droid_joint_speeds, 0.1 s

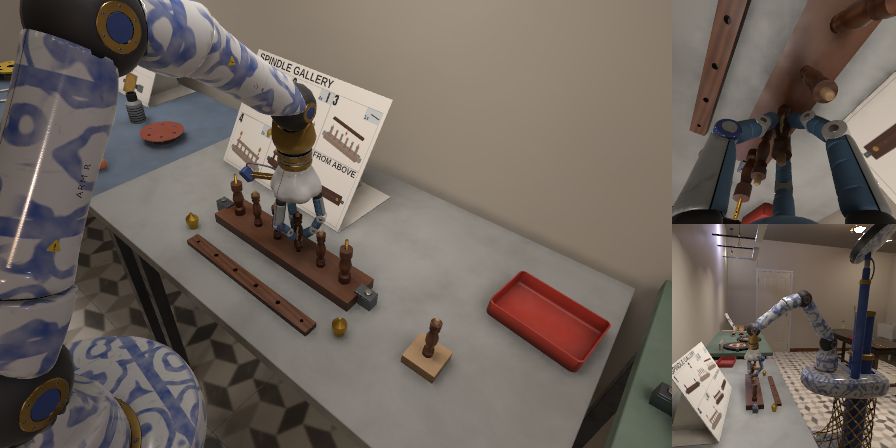R joints -25 32 -12 97 7 51 5, 524 130 80, 0 -1 -100, 100 10 0, 14, tips 0 -16 146, 12 7 146, -14 7 146. Torso joints 478. Base. Camera 128 -358 616, 55 54 -64, 72 -70 3

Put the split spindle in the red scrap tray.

[0.03, -0.15, -0.07, -0.22, -0.02, 0.38, 0.12, 1.00, 0.000, 0.000, 0.000, 0.000, 0.000, 0.000, 0.000, 0.000, 0.000, 0.000, 0.000, 0.000, 0.00]
